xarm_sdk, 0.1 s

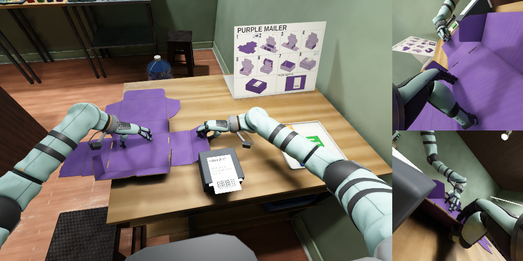R 496 -106 854, 3 60 -80, 22 78 59, 0, tips 14 30 90, 16 43 89, 5 38 56. L 530 131 833, 1 -3 -100, -21 98 -3, 81, tips 13 8 102, 17 -89 104, 3 -90 105. Base. Head -10 46. Camera 121 -15 1386, 61 -12 -78, -17 -99 2
right.set_servo_cartesian([496.3, -105.9, 854.5, 143.7, -6.4, 168.6])
right.set_gripper_position(0)
right.move_thumb(14.4, 30.0, 89.8)
right.move_index(16.5, 42.9, 88.5)
right.move_middle(5.4, 38.1, 55.9)
left.set_servo_cartesian([530.2, 130.7, 832.9, -178.3, 0.5, -167.8])
left.set_gripper_position(850)
left.move_thumb(13.3, 8.1, 101.8)
left.move_index(17.4, -89.3, 104.1)
left.move_middle(3.4, -89.7, 105.2)
base.move(0.0, 0.0, 0.0)
head.move(-9.9, 45.9)

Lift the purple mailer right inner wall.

right.set_servo_cartesian([498.3, -89.7, 877.2, 148.7, -5.8, 168.1])
right.move_thumb(16.6, 43.1, 83.1)
right.move_index(17.5, 36.9, 85.5)
right.move_middle(5.5, 37.7, 54.0)
left.set_servo_cartesian([529.8, 131.2, 823.7, -179.4, 0.0, -167.5])
left.move_thumb(14.1, 6.6, 102.4)
left.move_index(17.6, -88.8, 104.4)
left.move_middle(2.4, -87.8, 106.2)
base.move(0.1, -0.1, 0.0)
